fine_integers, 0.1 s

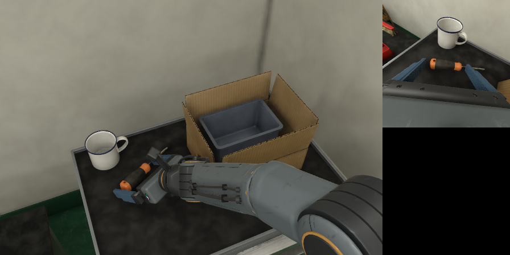R 449 740 24, 23 73 -64, 95 -30 1, 128. Camera -37 366 858, 62 27 -73, 38 -92 -2
44881,73967,2353,-19824,-14622,-9393,12800

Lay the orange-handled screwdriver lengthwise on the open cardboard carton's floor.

44882,73962,2354,-19809,-14603,-9420,9400
